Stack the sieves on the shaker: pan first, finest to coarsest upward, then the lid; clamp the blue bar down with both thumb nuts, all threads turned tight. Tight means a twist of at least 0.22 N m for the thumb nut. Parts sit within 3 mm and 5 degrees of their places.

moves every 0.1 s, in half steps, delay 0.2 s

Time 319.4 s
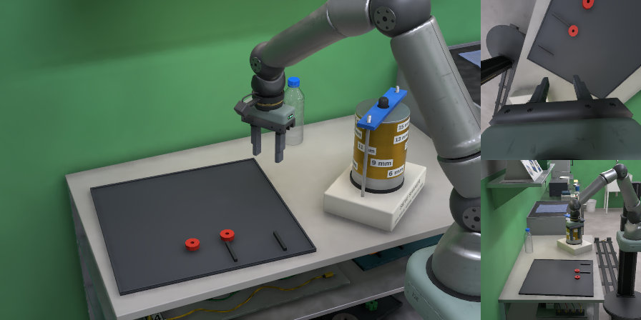C531 R503715599500600500419500558048e557609543

R416550462
R418552461499504502500
R419554462
R421556463502502501500
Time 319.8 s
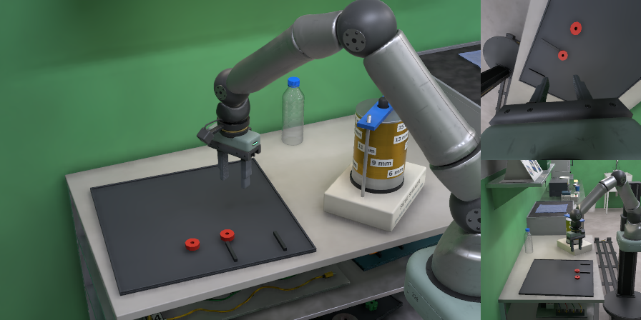C531 R484726591500600500420500560048e543618543

R430558468502502501500
R444562473500502500500
R465554483
R484540491
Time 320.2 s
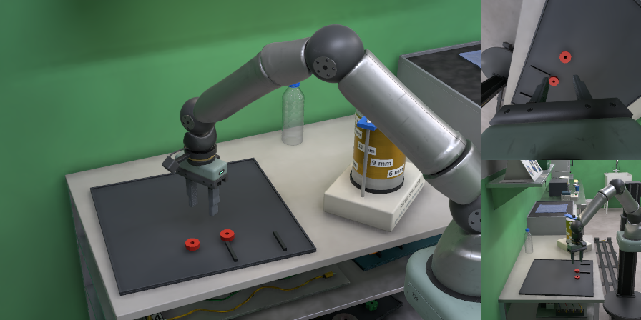C531 R467738583500600500421500562048e530629542

R496522499
hold
hold
hold
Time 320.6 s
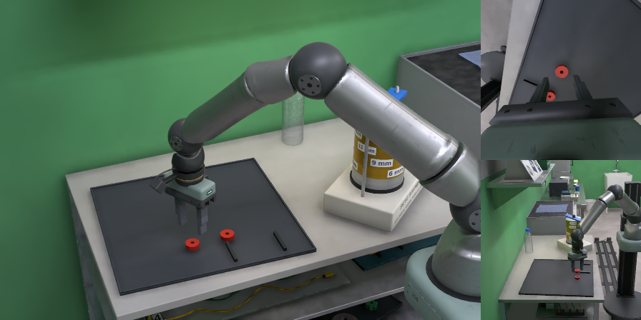C531 R462747580500600500422500562048e525636542

hold
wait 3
R500516500500514500500
R498532499500530500500
R498540499500536500500
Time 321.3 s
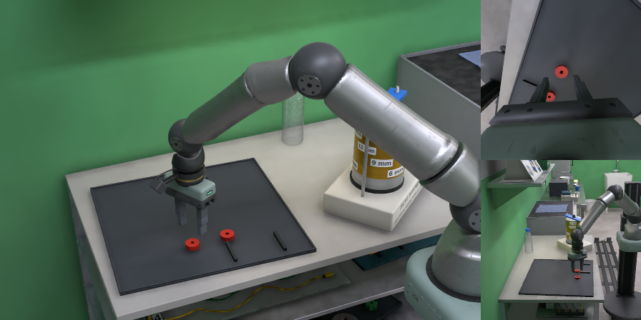C531 R462747580500600500423500563048e525636542

R497540500502532501500
R499532502500520500500
R498524499
R500514500
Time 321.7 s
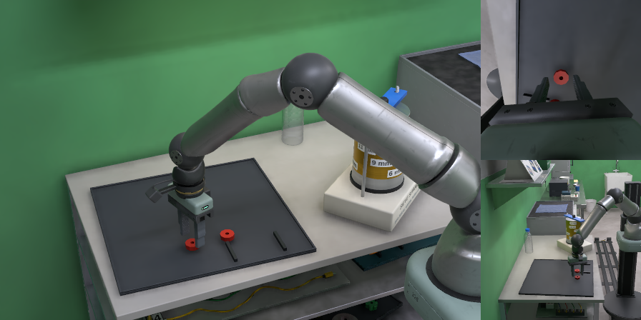C531 R462756580500600500440500580048e522640541

R500508500
R500504500
hold
R500500500500500500480
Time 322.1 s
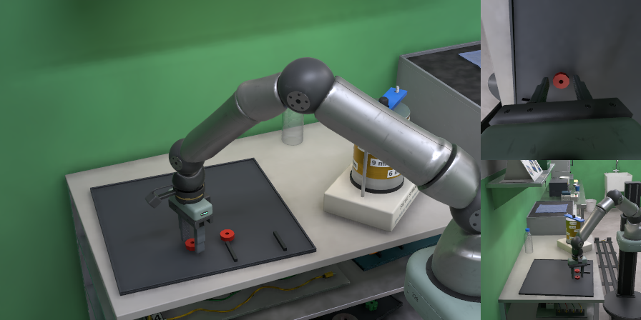C531 R462759580500600500441500581048e520642542

hold
hold
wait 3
R498482499e502492489
R503462500
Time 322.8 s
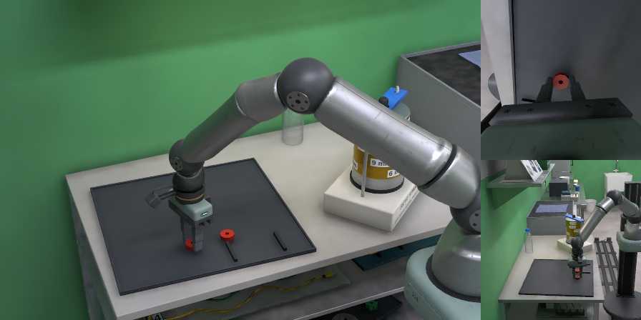C531 R462759580500600500441500581032e520642542

R525444505
R549430516500496500500
R568426522500492500500
R577430524501490498500
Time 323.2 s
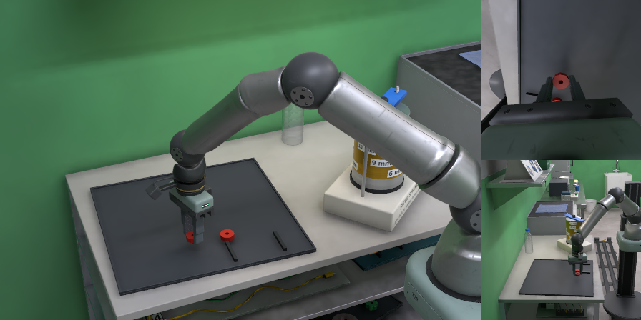C531 R464752581500600500441500581032e523637540

R580432524501488498500
R580432524498486499500
R581434525498484499500
R581436525500486500500
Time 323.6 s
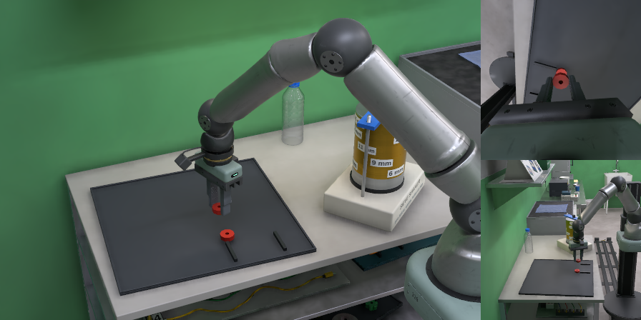C531 R480736586499600501435499576032e537622540

R581434525500486500500
R581434525500486497500
R581436525500486497500
R581438525500486500500
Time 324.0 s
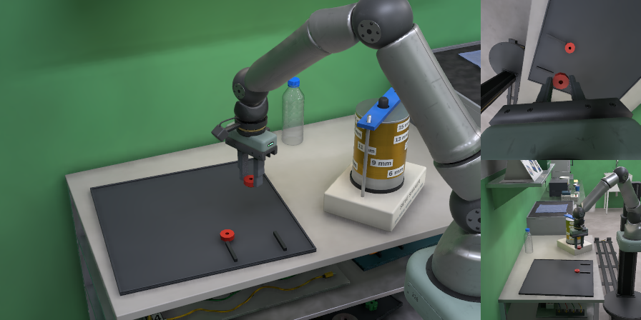C531 R498721591499600500427499568032e553611540

R583438526500486500500
R584436525498486499500
R584438525498486499500
R584440528500486500500
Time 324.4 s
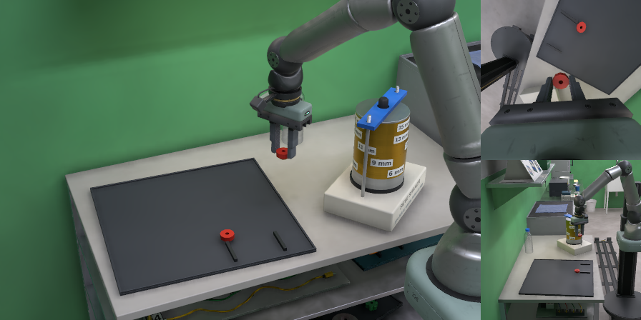C531 R516707597499600500420499560032e569603538

R584440528500486500500
R586442526501486498500
R588444526501486498500
R588450526498486499500
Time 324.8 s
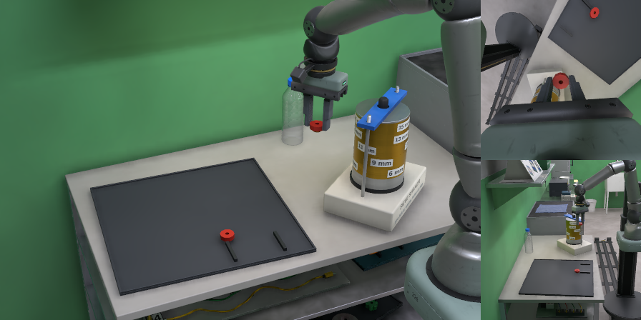C531 R535694602499600500414499551032e582599534

R583462526498490499500
R573474523500494500500
R552486516
R533496510
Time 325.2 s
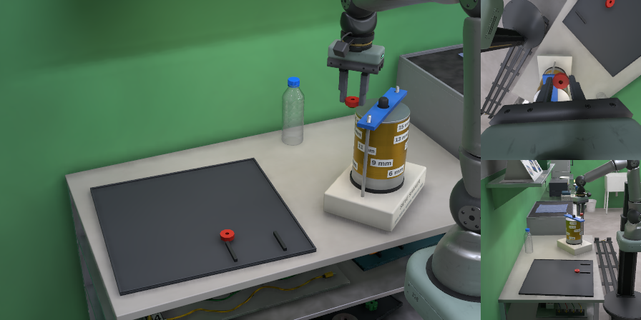C531 R554683608500600500409500542032e591597530

R513500506
hold
R500500500
hold
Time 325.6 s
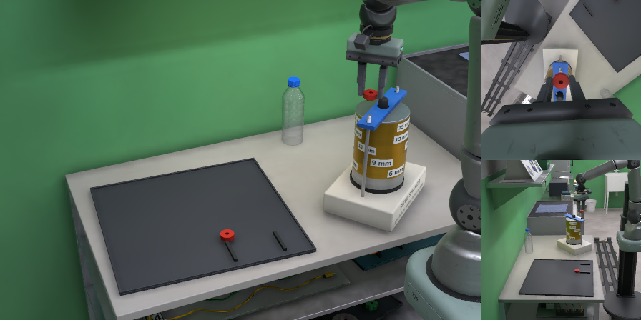C531 R562681611499600500409499541032e594597530

hold
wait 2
R500516500
R500532500
R498536499
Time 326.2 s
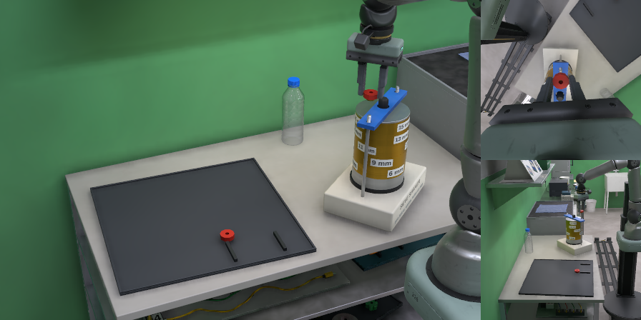C531 R562681611499600500409499541032e594597530

R500534497
R500532497
R500526500
R500518500
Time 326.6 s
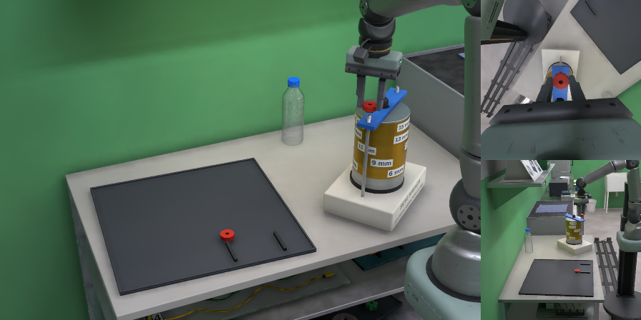C531 R562689610500600500409500541032e592597531

R502516501
R500518500
hold
hold
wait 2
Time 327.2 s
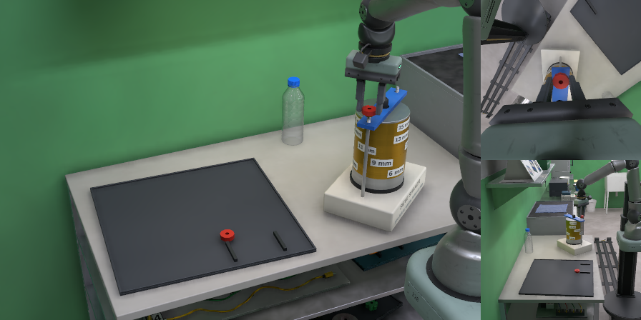C531 R562691610499600500409499541032e591597532

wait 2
R500506500
R502498501
R502496501
R503496503
R500502503
